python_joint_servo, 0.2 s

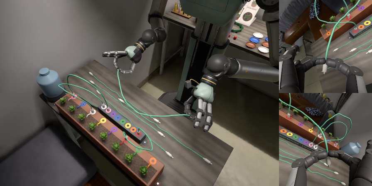R joints -14 21 -35 130 50 -40 42, 512 -194 218, 92 -9 -39, 18 -79 59, 0, tips 0 -5 128, 23 104 128, 0 14 130, -23 103 129. L joints 1 35 -32 132 24 -77 71, 528 215 222, 74 6 -67, -42 -74 -52, 0, tips 0 10 127, 23 -78 145, 0 -6 130, -23 -79 144. Torso joints 810. Base. Camera 967 321 855, -49 -41 -76, -64 77 0
right.servo_j([-0.251, 0.362, -0.613, 2.276, 0.878, -0.699, 0.730])
right.gripper.move(0.000)
right.move_thumb(0.000, -0.005, 0.128)
right.move_index(0.023, 0.104, 0.128)
right.move_middle(0.000, 0.014, 0.130)
right.move_ring(-0.023, 0.103, 0.129)
left.servo_j([0.009, 0.616, -0.550, 2.309, 0.413, -1.353, 1.232])
left.gripper.move(0.000)
left.move_thumb(0.000, 0.010, 0.127)
left.move_index(0.023, -0.078, 0.145)
left.move_middle(0.000, -0.006, 0.130)
left.move_ring(-0.023, -0.079, 0.144)
torso.move(0.810)
base.move(0.000, 0.000, 0.000)

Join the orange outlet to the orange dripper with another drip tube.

right.servo_j([-0.261, 0.320, -0.645, 2.236, 0.867, -0.546, 0.856])
right.move_thumb(0.000, 0.000, 0.125)
right.move_middle(0.000, 0.006, 0.126)
right.move_ring(-0.023, 0.105, 0.127)
left.servo_j([-0.081, 0.525, -0.435, 2.285, 0.382, -1.176, 1.262])
left.move_thumb(0.000, -0.006, 0.115)
left.move_index(0.023, -0.078, 0.144)
left.move_middle(0.000, 0.022, 0.105)
left.move_ring(-0.023, -0.078, 0.145)
